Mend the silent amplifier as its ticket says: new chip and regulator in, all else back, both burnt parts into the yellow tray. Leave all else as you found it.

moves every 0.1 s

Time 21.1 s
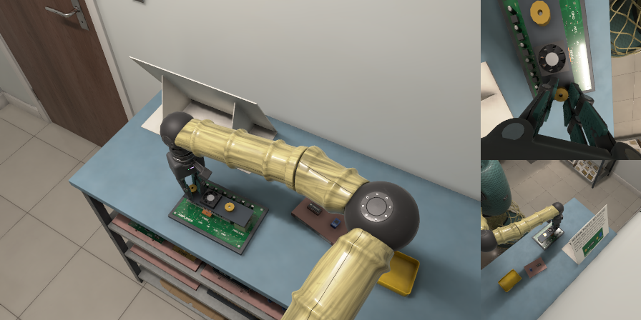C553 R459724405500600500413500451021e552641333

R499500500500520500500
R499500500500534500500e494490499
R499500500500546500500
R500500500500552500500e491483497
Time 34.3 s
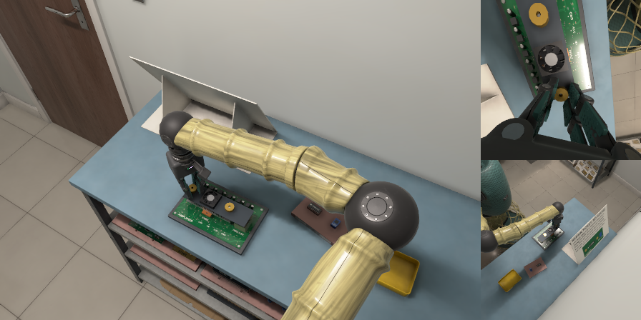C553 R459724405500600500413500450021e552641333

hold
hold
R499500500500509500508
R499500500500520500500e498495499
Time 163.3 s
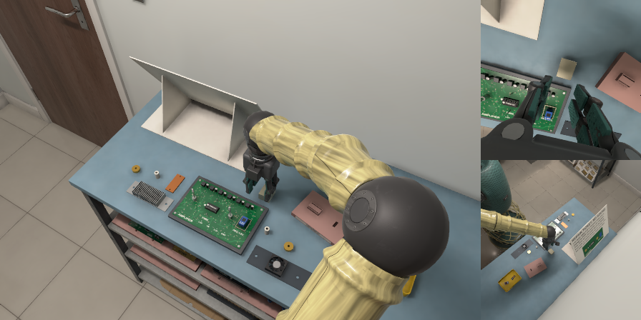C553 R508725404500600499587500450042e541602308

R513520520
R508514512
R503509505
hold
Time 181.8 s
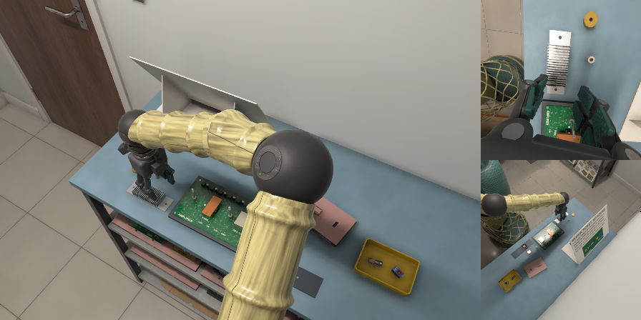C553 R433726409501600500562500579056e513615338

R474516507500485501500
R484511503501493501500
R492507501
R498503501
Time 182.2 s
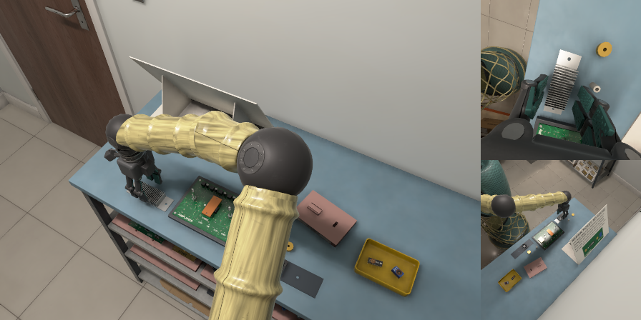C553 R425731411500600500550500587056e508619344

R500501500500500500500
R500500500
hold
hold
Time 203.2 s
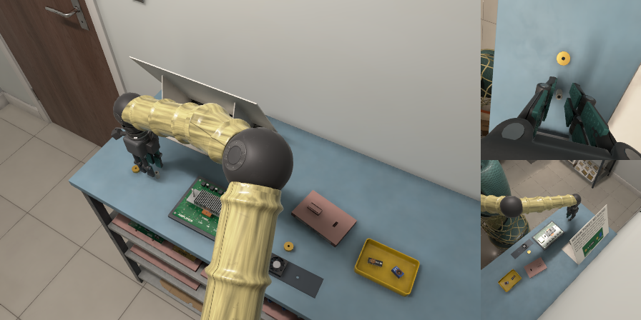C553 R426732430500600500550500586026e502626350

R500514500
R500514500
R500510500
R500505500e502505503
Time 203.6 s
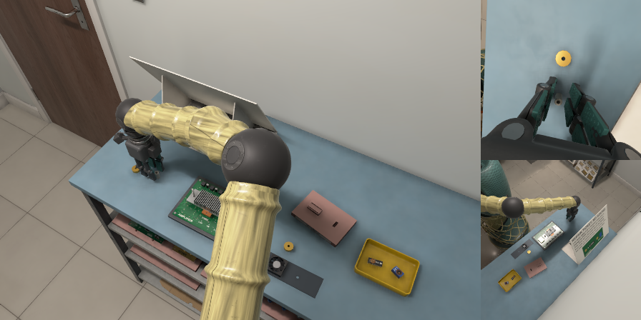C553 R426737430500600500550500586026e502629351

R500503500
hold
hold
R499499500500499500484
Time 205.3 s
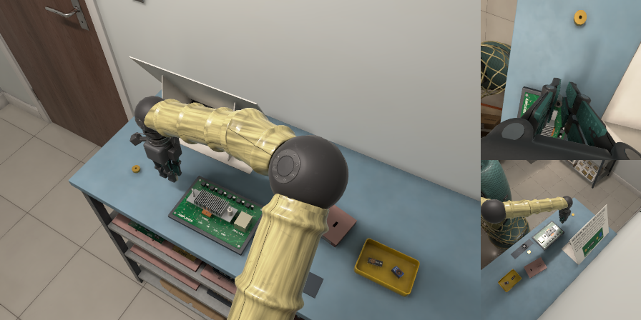C553 R445721415500600501550499587013e522616336

R531486478e528489476
R525491482e522493481
R515496489e513497489
R507500494e506499496
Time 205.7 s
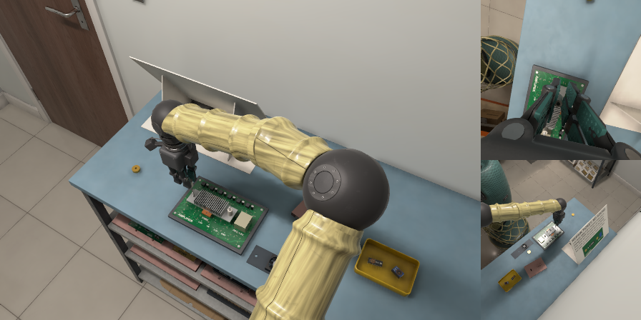C553 R456717408499600501550500587013e532612327

R502502497
hold
R500500500
hold
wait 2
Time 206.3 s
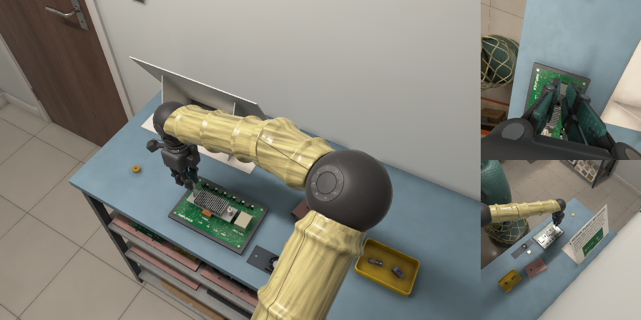C553 R456718407500600500550500587013e532612327

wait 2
R500501500
R499503500500501500500
R499504500
R499505500
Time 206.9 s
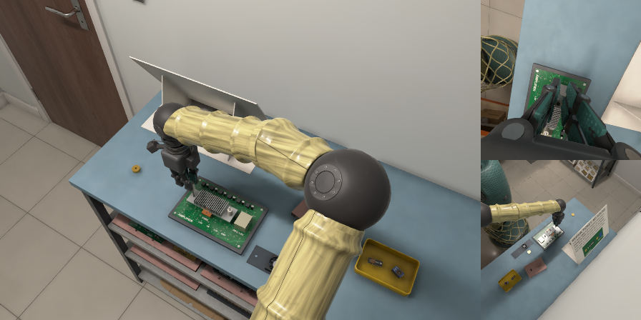C553 R456719407500600500550500586013e532613327

R499505499
R500505499
R500505500
R500505501
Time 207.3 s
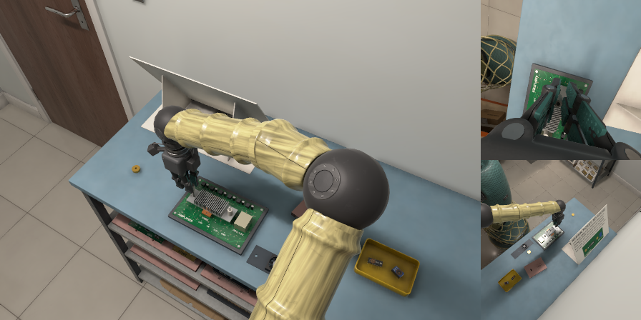C553 R456721407500600500550500586013e532613328

R499505500
R499505500
R500506500
R500506500
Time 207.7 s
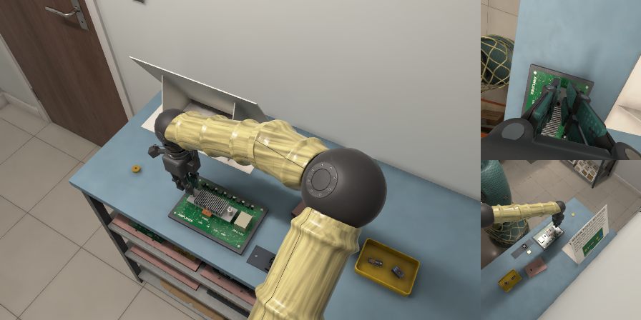C553 R456724407500600500550500586013e531614329

R500505500
R500505500
R500505499
R500505500
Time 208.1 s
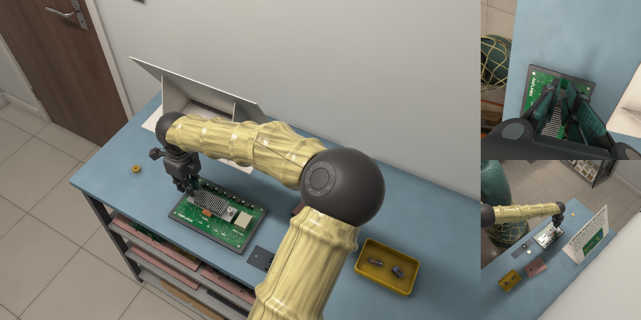C553 R456726407500600500550500586013e531615329

R500505500e501504503
R500505500e502505503
R500505500
R500505500
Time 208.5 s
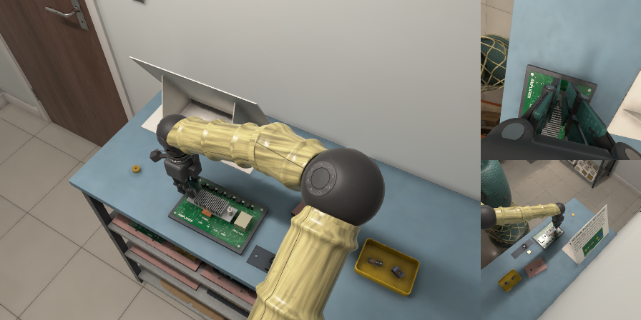C553 R456729407500600500551500586013e532616330

R499504500
hold
hold
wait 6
R500500500500500500510
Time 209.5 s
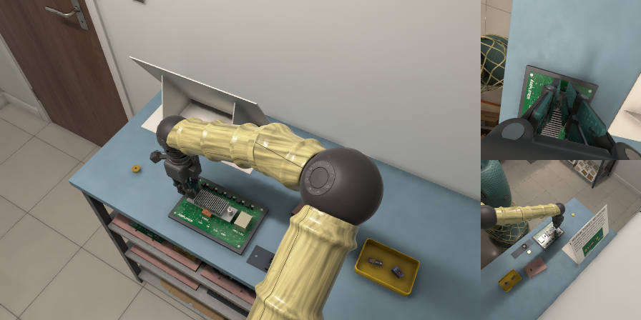C553 R456729407500600500550500586013e531616331

hold
hold
hold
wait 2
R500489499
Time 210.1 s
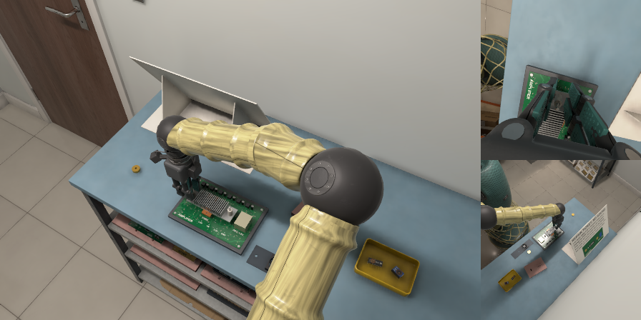C553 R456729407500600500550500586023e531616331

R501478499500500500534
R504473495500503500500
R510476490500507500500
R523485481500514500500e517486475
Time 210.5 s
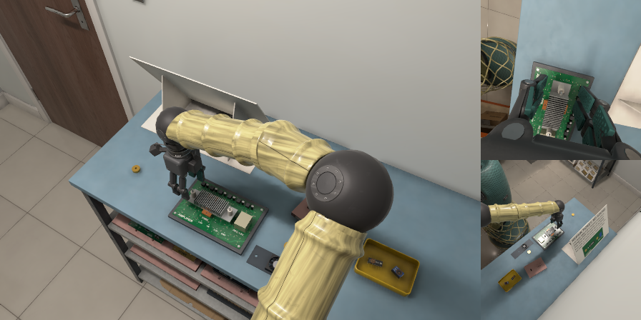C553 R457721405500600500553500585058e533611325

R535494472500521500500e524486468
R541501467500527500500e524484464
R542504465500530499500e521484463
R541506466499533499500
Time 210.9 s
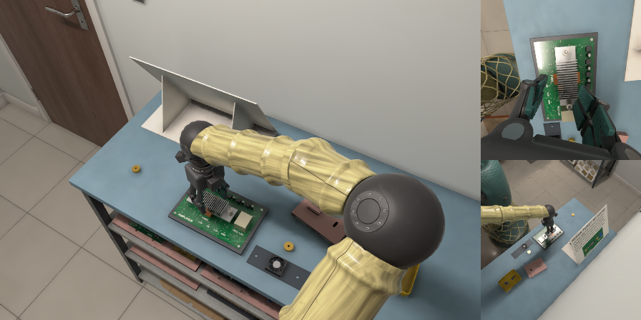C553 R475719391500600501582500557057e543604309

R541506466499535500500
R542506465500536500500
R542506465500536499500e511485461
R541506466499535499500e510487462
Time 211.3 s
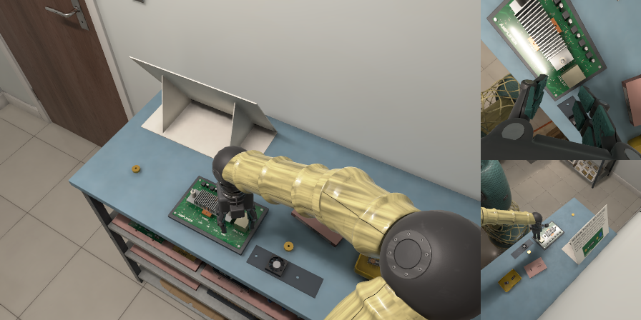C553 R492722375500600501600500507057e549597292

R541507467499533499500e508488463
R541509466499530499500e506489464
R539512467500527499500e506491469
R531518475500520499500e503495482
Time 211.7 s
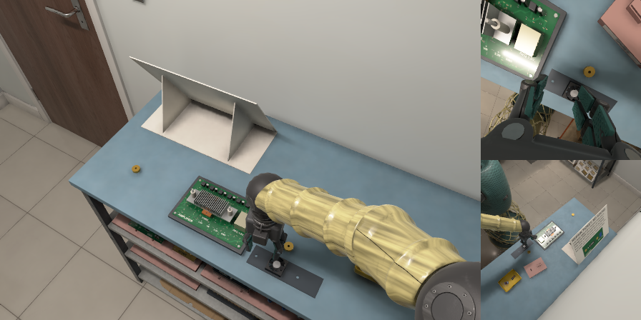C553 R510726360499600501592501462057e553593276

R522522483499514499500
R511518492499507499500
R504511497
R500505499
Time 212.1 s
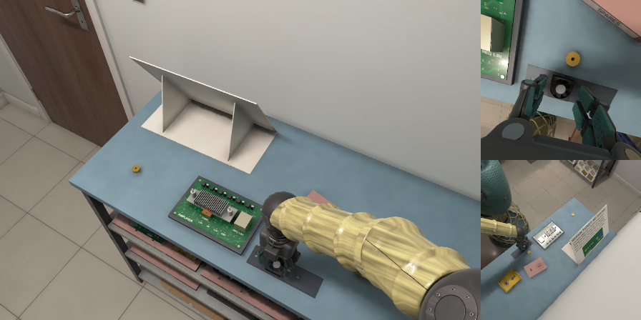C553 R516734355500600500587500450057e553593275

hold
hold
hold
hold
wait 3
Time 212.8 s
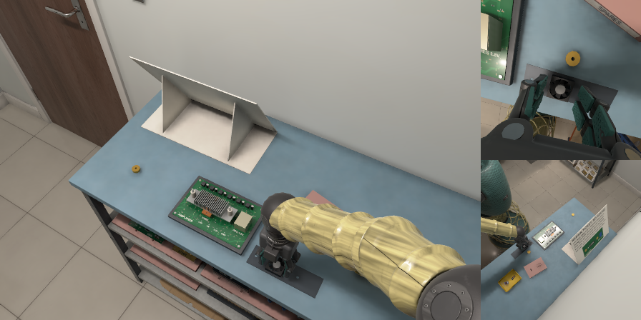C553 R516734355500600500587500450057e552593276

R500506500
R499513501
R499513501
R499509500e503504506
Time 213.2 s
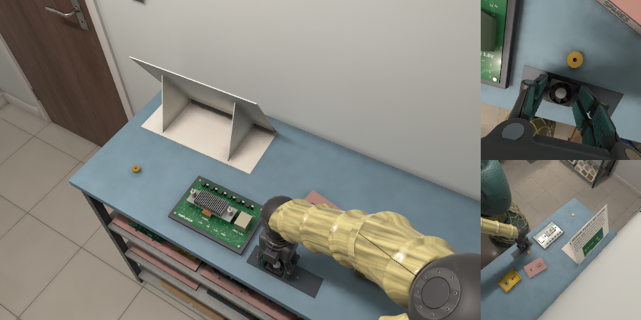C553 R516738356500600500587500451057e551594280

R500504500e504504503
R500503500e501501502
Re499500501
hold
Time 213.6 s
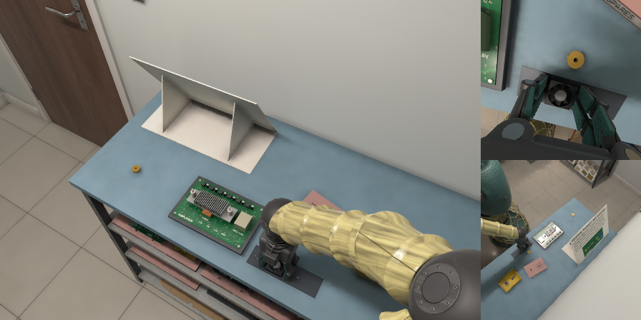C553 R516740355500600500587500451057e552595281

hold
R500499500500500500481
hold
hold
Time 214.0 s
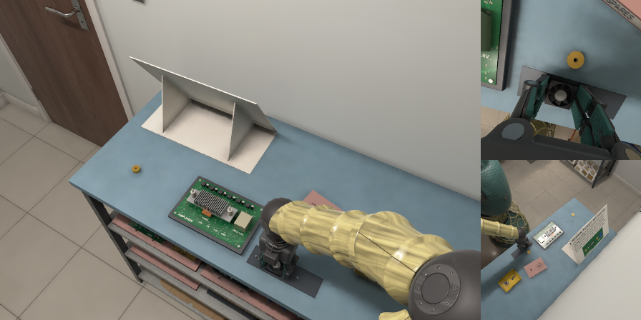C553 R516740355500600500587500451053e552595281

hold
hold
hold
R499488500
R497475502
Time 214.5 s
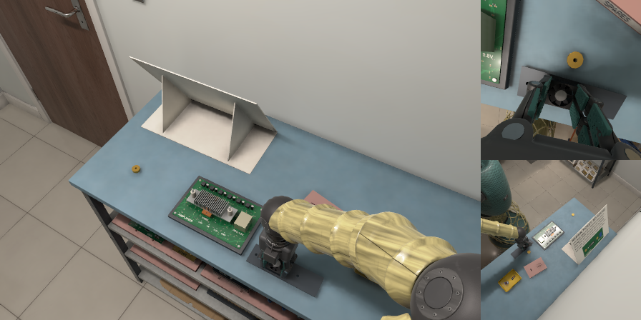C553 R516738356500600500587500451044e552594279

R490464508e499492484
R482461516e494492492
R474468525e485492508
R466478531e479494523
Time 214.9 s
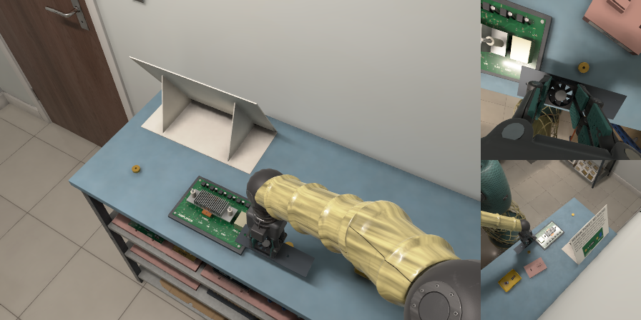C553 R507722364501600500587500450044e548590276

R462488534e475497533
R461494536e474499536
R461496536501501501500e474501537
R461496536e473502535
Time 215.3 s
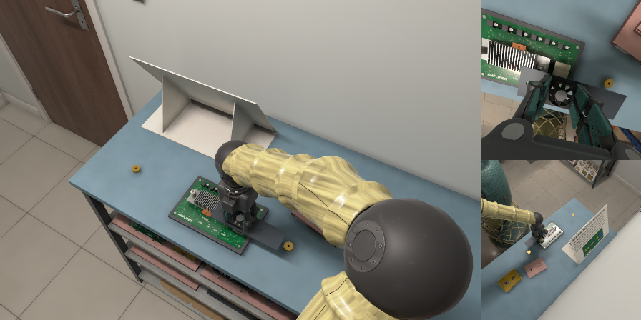C553 R490719380500600500586499450044e537589292

R461496535e473504534
R462497534e473506533
R468499531e476506529
R474502525e480507524
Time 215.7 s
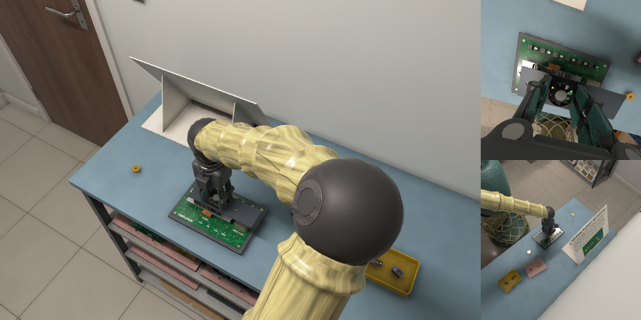C553 R476718394500600500586500450044e525591307

R484504515
R492504507
R497502502
R499500501500500500500
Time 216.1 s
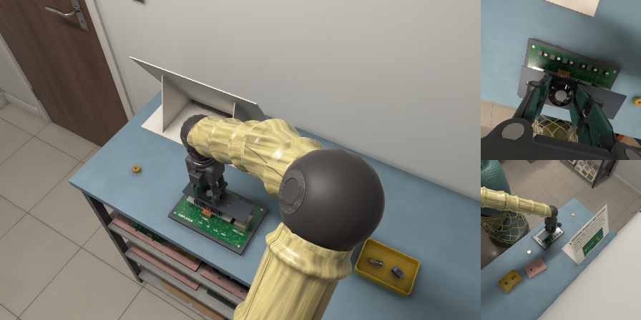C553 R472719398500600500586500450044e521593311

R500500500
hold
hold
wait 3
R500500500
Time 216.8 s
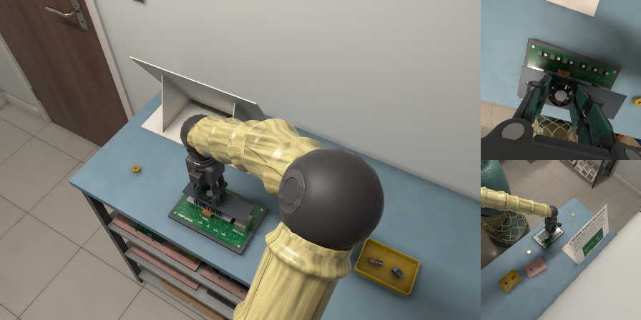C553 R472719398500600500586500450044e521593311

R499503499
R499505499
R499505500
R500504500
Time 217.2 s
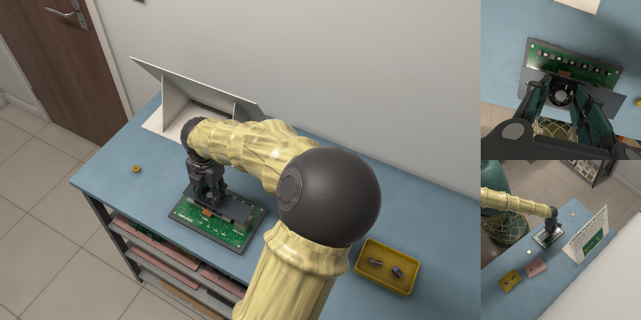C553 R472721398500600500586500450044e521593312

R500504500
R500504499
R500504499
R499504500
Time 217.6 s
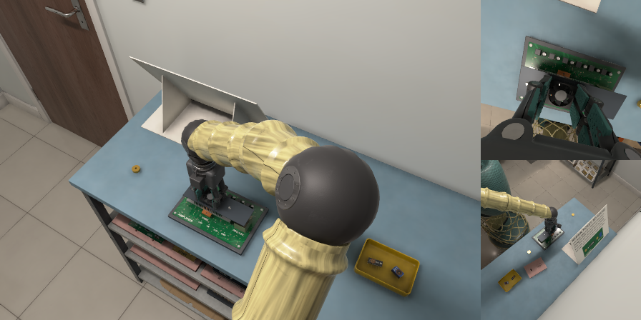C553 R472723397500600500586500450044e521594313

R499505500
R500504500
hold
hold
hold
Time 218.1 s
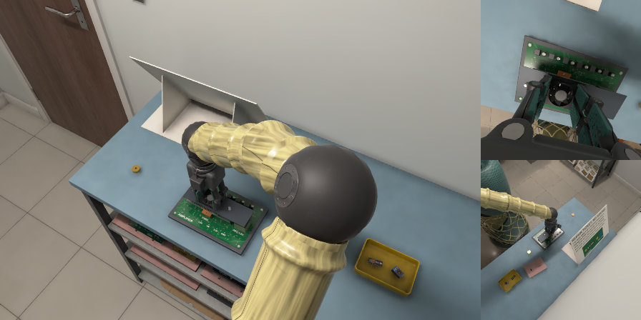C553 R472725397500600500586500450044e520594314

R499500500500500500511
hold
hold
R500499500
hold
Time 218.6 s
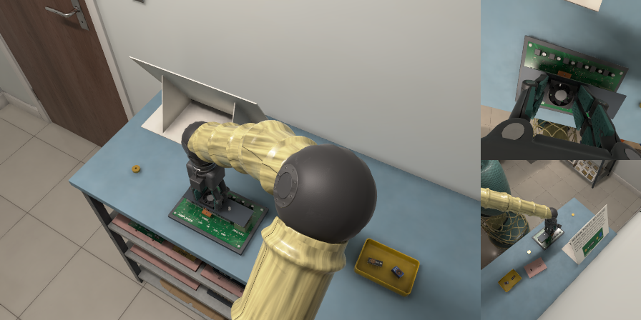C553 R472724398500600500586500450055e520594314

hold
hold
R501490499500499500500
R505481497500498500481e510496488
R517482490500494500500e522497482
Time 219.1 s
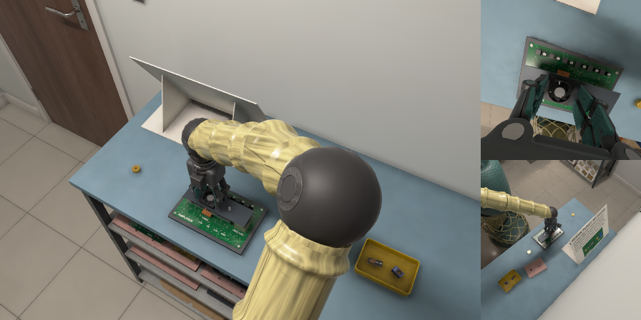C553 R473721397500600500587500451053e522593311

R530490484500491500500e531500477
R540498479500487500500e539504475
R545504476499483500500e544509474
R546507476499481500500e545512473
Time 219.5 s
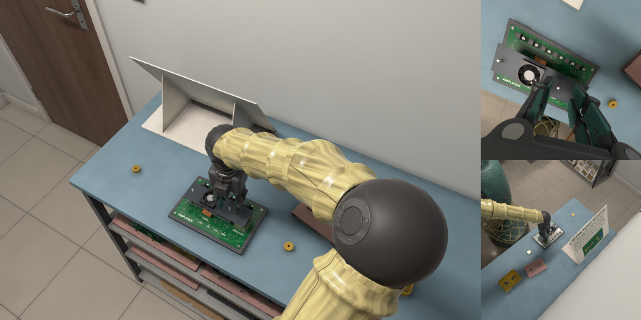C553 R489719388500600500595500469036e538595300

R546509476500481500500e545515471
R546509476500480500500e544516469
R545508475500480499500e542518468
R545511476499482499500e539519469
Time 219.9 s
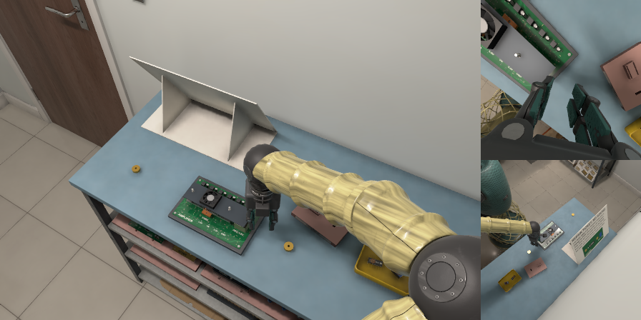C553 R509723377500600501600500498036e558602286

R542515478499484499500e535520472
R533520483500488499500
R522522488500493499500
R511518494499496499500
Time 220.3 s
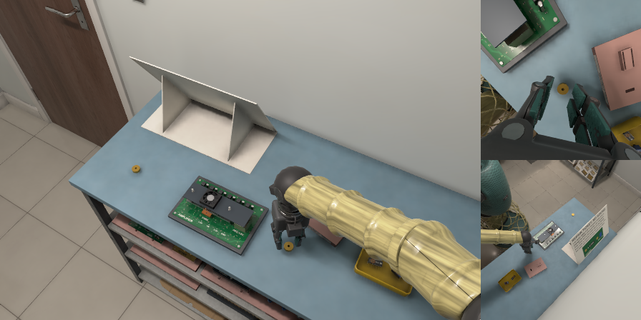C553 R524731369500600501599500516036e570610277

R504511498
R501505500500500500500
hold
hold
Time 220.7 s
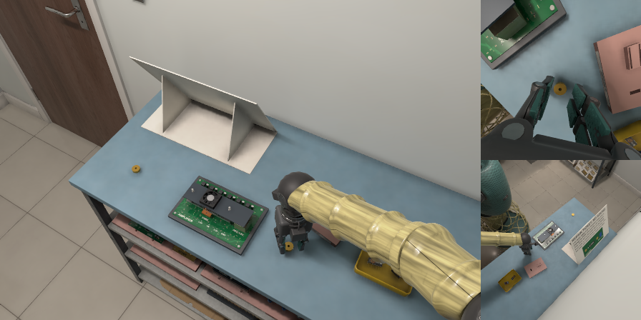C553 R525734368500600500598500518036e570611277

hold
hold
hold
hold
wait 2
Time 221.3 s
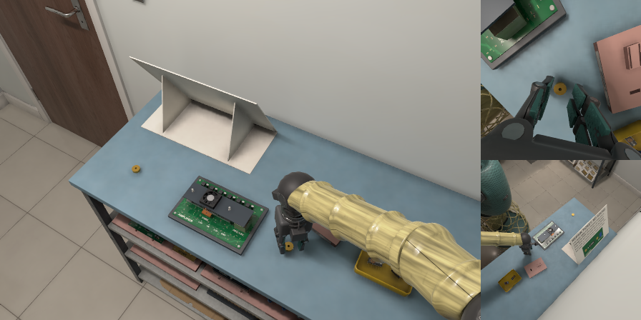C553 R525734368500600500598500518036e570611277

R499506500
R499512500
R499513500e501504507
R499509500e501504505
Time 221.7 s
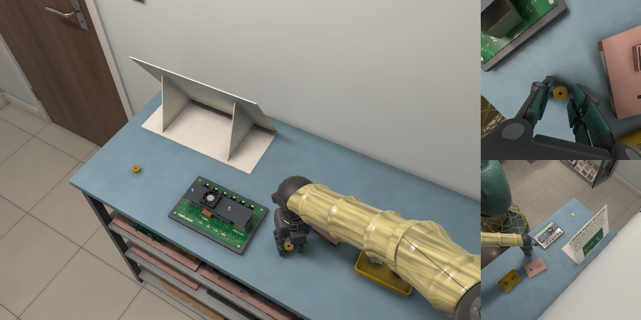C553 R525739368500600500598500518036e570612280

R499505500e501502503
R499502500e500501502
hold
R500500499
